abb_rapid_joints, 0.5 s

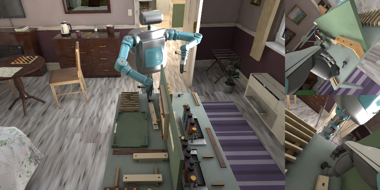R joints 68 42 -98 83 110 -68 -105, 370 -210 48, 4 -4 -100, -71 70 -5, 40, tips 15 19 124, 21 74 125, 4 75 125. L joints 72 67 -86 138 50 -56 40, 359 171 214, 0 0 -100, -77 64 0, 22, tips 15 -29 124, 21 -65 125, 5 -66 125. Torso joints 418. Base. Camera 1690 -1018 1050, -74 41 -54, 50 87 -2
T_ROB_R: MoveAbsJ [67.8,42.3,-97.7,82.8,110.0,-68.3,-105.1], vmax, fine, tool0;
T_ROB_R: g_MoveTo 40.3;
T_ROB_R: Set_thumb [15.0,19.2,124.2];
T_ROB_R: Set_index [21.3,74.4,125.1];
T_ROB_R: Set_middle [4.5,74.6,125.4];
T_ROB_L: MoveAbsJ [72.3,66.5,-85.9,138.4,50.5,-55.7,40.0], vmax, fine, tool0;
T_ROB_L: g_MoveTo 22.0;
T_ROB_L: Set_thumb [15.4,-28.7,124.4];
T_ROB_L: Set_index [20.8,-65.2,125.3];
T_ROB_L: Set_middle [4.6,-66.1,125.1];
Set_torso [418.0];
Set_base [0.0,0.0,0.0];

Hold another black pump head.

T_ROB_R: MoveAbsJ [63.6,39.3,-97.4,76.7,109.3,-66.5,-108.9], vmax, fine, tool0;
T_ROB_R: g_MoveTo 40.1;
T_ROB_R: Set_thumb [15.1,19.0,124.2];
T_ROB_R: Set_index [21.3,75.1,125.2];
T_ROB_R: Set_middle [4.5,73.8,124.9];
T_ROB_L: g_MoveTo 6.7;
T_ROB_L: Set_thumb [15.9,-33.5,123.4];
T_ROB_L: Set_index [20.8,-62.4,124.2];
T_ROB_L: Set_middle [4.1,-63.9,124.1];
